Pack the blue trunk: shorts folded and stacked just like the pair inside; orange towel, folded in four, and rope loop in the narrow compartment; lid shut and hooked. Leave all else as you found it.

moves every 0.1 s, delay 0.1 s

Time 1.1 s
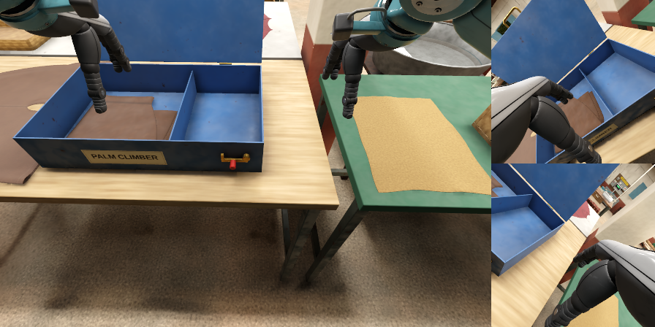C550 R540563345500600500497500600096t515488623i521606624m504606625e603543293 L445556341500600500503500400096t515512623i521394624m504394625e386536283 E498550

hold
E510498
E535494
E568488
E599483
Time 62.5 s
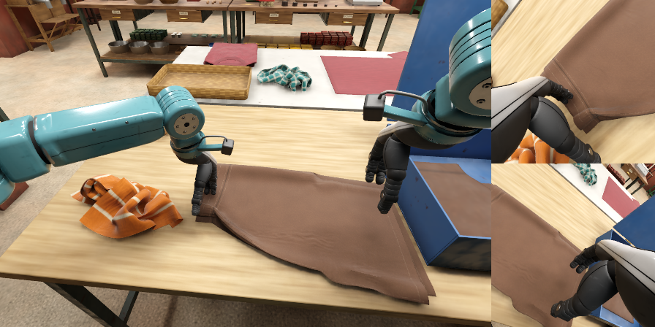C542 R552573316492597475529526592070t515504625i521589626m504589625e615538278 L476608340493588454487453413096t515512623i521394624m504394626e415549300 E500542

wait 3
L500500498
L500500496
L499501494
L499501491
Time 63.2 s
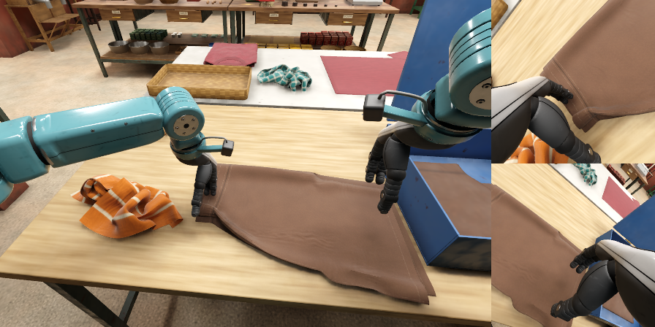C542 R552573316492597475529526592070t515504625i521589626m504589625e615538278 L476608339493588454487453413096t515512623i521394624m504394625e414549300 E500542

L499501489
L499501488
L499501488
L499501488
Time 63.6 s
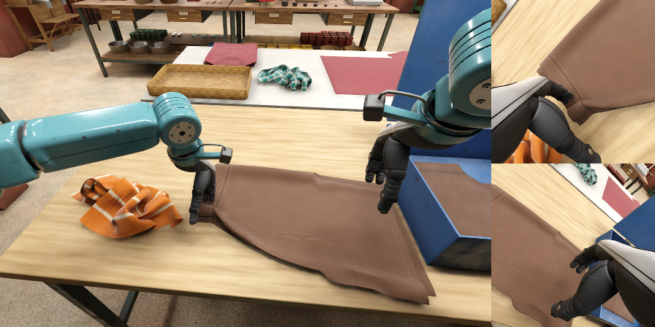C542 R552573316492597475529526592070t515504625i521589626m504589625e615538278 L475609334493588454487453413096t515512623i521394624m504394625e412550299 E500542

L500501487
L499501487
L499500488
L499500488e495496498
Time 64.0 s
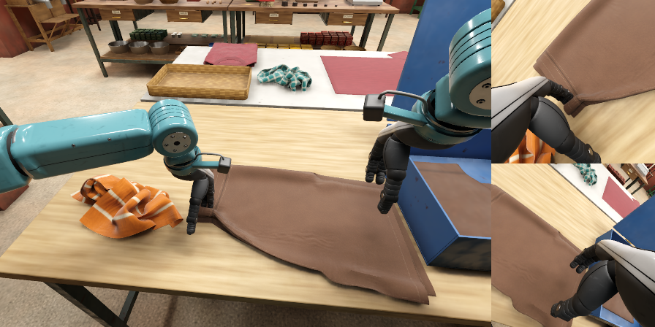C542 R552573316492597475529526592070t515504625i521589626m504589625e615538278 L475609329493588454487453413096t515512623i521394624m504394625e409550298 E500542

L499500487
L499500487
L499500488
L499500488
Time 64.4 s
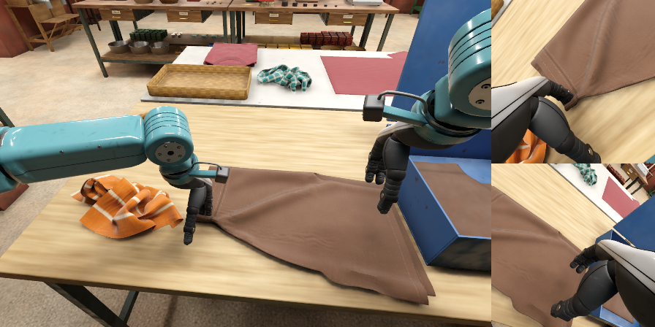C542 R552573316492597475529526592070t515504625i521589626m504589625e615538278 L474609324493588454487453413096t515512623i521394624m504393625e406549297 E500542

L499500487499500501500
L499500486
L499500486498500500500
L499500486
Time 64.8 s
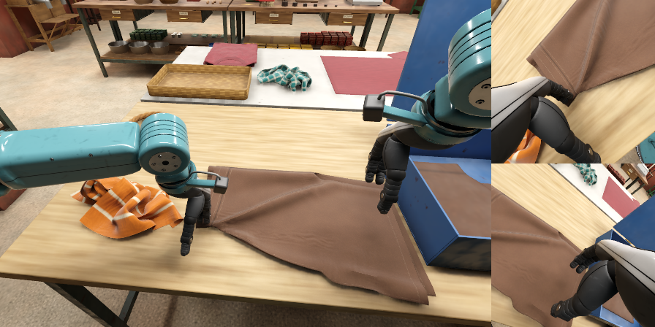C542 R552573316492597475529526592070t515504625i521589626m504589625e615538278 L474609318493588453487453413096t515512623i521394624m504393625e405550296 E500542

L499500488498500500500
L499499490
L499498493
L499496494
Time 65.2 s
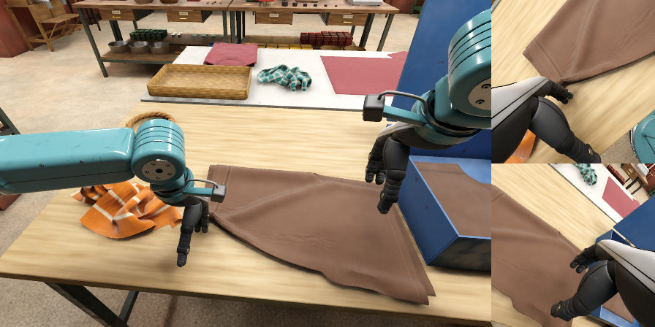C542 R552573316492597475529526592070t515504625i521589626m504589625e615538278 L474609313493587451487451414096t515512623i521394624m504394625e403550295 E500542

L499493495501500500500
L500491496
L500488497501500500500
L500486497
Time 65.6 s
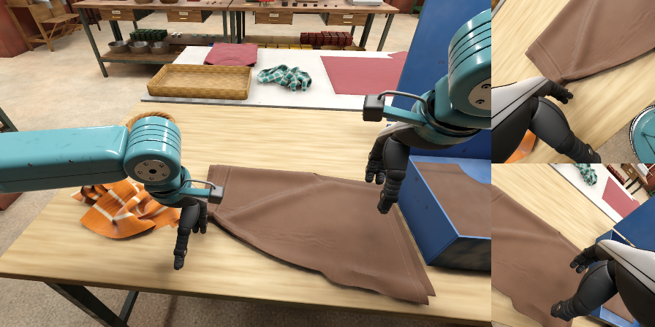C542 R552573316492597475529526592070t515504625i521589626m504589625e615538278 L473606312493588452487452413096t515512623i521394624m504394625e402549295 E500542

L500485498501500500500
L500487498
L500490499
L499493500
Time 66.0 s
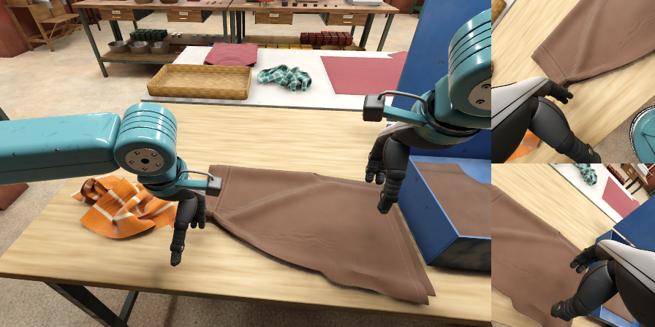C542 R552573316492597475529526592070t515504625i521589626m504589625e615538278 L473600311493588453487453413096t515512623i521394624m504394625e402546295 E500542

L499496500500500500500
hold
hold
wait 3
L499498503501502499500t500489502i500509501m500505500
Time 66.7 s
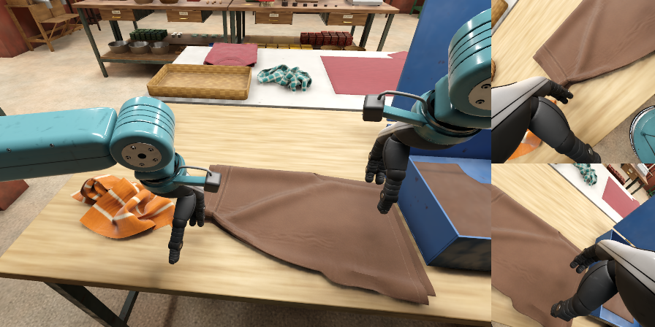C542 R552573316492597475529526592070t515504625i521589626m504589625e615538278 L473599311493588453487453413096t515512623i521394624m504394625e401545295 E500542

L497495506503503499500i500515501m500511500
L495492510504505498500t500490501i500514501m500512500
L494489513505508498500t500494500i500505500m500512500
L492487517506510497500t500495500i500503500m500505500e491491494
